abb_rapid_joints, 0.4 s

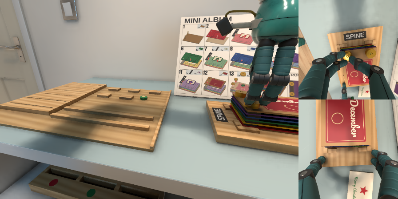R joints 90 58 -69 82 107 -75 25, 553 -149 896, -7 37 -93, 97 25 3, 114, tips 0 -66 145, 12 65 147, -12 65 147. L joints 105 35 -71 89 91 -91 -100, 486 -6 937, 1 -2 -100, 100 7 1, 4, tips 0 10 143, 12 -15 146, -12 -9 146. Torso joints 441. Base. Head 30 21. Camera 184 46 1019, 81 47 -36, 50 -87 0
T_ROB_R: MoveAbsJ [90.4,58.4,-68.6,81.6,107.1,-75.2,24.7], vmax, fine, tool0;
T_ROB_R: g_MoveTo 113.9;
T_ROB_R: Set_thumb [0.0,-66.1,145.3];
T_ROB_R: Set_index [11.5,64.7,146.8];
T_ROB_R: Set_middle [-11.5,65.0,146.5];
T_ROB_L: MoveAbsJ [104.6,35.3,-70.8,89.1,90.6,-91.3,-100.1], vmax, fine, tool0;
T_ROB_L: g_MoveTo 4.2;
T_ROB_L: Set_thumb [0.0,9.6,142.5];
T_ROB_L: Set_index [11.5,-14.6,145.9];
T_ROB_L: Set_middle [-11.5,-8.7,145.6];
Set_torso [440.6];
Set_base [0.0,0.0,0.0];
Set_head [30.0,20.9];

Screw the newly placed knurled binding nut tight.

T_ROB_R: MoveAbsJ [90.1,58.6,-68.7,82.1,106.4,-74.4,24.7], vmax, fine, tool0;
T_ROB_R: g_MoveTo 111.4;
T_ROB_R: Set_thumb [0.0,-64.2,146.3];
T_ROB_R: Set_index [11.5,65.5,146.8];
T_ROB_R: Set_middle [-11.5,64.6,146.6];
T_ROB_L: MoveAbsJ [104.1,35.5,-70.7,89.3,90.4,-91.4,-92.1], vmax, fine, tool0;
T_ROB_L: g_MoveTo 29.0;
T_ROB_L: Set_thumb [0.0,24.6,145.6];
T_ROB_L: Set_index [11.5,-23.2,146.6];
T_ROB_L: Set_middle [-11.5,-23.6,146.5];
Set_base [0.0,0.1,0.0];
